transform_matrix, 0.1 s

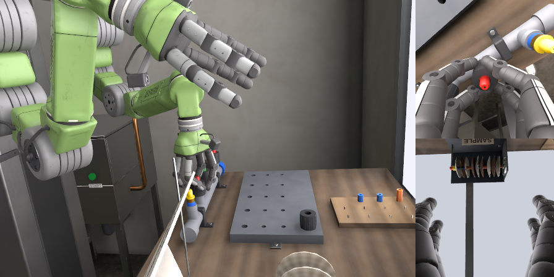R 568 -362 367, 82 0 -57, 0 100 0, 126, tips 18 -74 147, 18 74 147, -18 74 147, -18 -74 147. L 389 -13 69, -1 0 -100, -58 -82 0, 3, tips 23 2 142, 18 -17 147, -18 4 139, -18 16 146. Base. Camera 613 -794 409, -22 94 -26, 97 20 -10
right matrix: -0.574 0.001 0.819 0.568 -0.001 1.000 -0.002 -0.362 -0.819 -0.002 -0.574 0.367; gripper: 0.126; thumb: 0.018 -0.074 0.147; index: 0.018 0.074 0.147; middle: -0.018 0.074 0.147; ring: -0.018 -0.074 0.147
left matrix: 0.815 -0.579 -0.005 0.389 -0.579 -0.815 0.004 -0.013 -0.006 0.000 -1.000 0.069; gripper: 0.003; thumb: 0.023 0.002 0.142; index: 0.018 -0.017 0.147; middle: -0.018 0.004 0.139; ring: -0.018 0.016 0.146
base: 0.000 0.000 0.000

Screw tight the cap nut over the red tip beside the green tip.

right matrix: -0.573 0.001 0.820 0.568 -0.001 1.000 -0.002 -0.362 -0.820 -0.002 -0.573 0.367
left matrix: 0.803 -0.595 -0.004 0.392 -0.595 -0.803 -0.001 -0.015 -0.003 0.003 -1.000 0.074; gripper: 0.007; thumb: 0.018 0.014 0.146; index: 0.018 -0.009 0.144; middle: -0.018 -0.014 0.145; ring: -0.018 0.012 0.145
